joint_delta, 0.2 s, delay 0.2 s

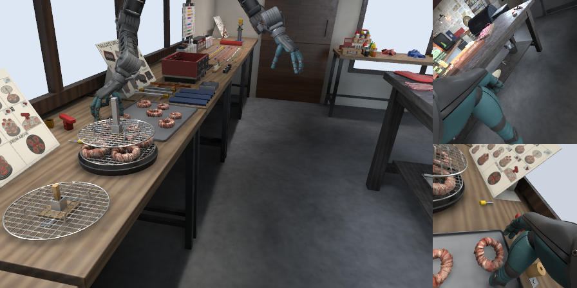R joints -37 -2 33 106 -20 -66 85, 123 -546 915, 0 1 -100, -26 -97 -1, 83, tips 15 -3 125, 23 96 126, 7 96 125, -10 40 66. L joints 33 18 -53 94 8 -78 53, 562 45 1103, 0 0 -100, -100 0 0, 96, tips 15 12 123, 21 -106 124, 4 -106 125, -13 -107 122. Torso joints 637. Base. Camera 1245 -1207 1368, -58 70 -42, 75 66 5

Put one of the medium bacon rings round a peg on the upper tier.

R515536475455501502537499t500500500i500500500m500500501r500500500 L500500500499500501500500 B500500500
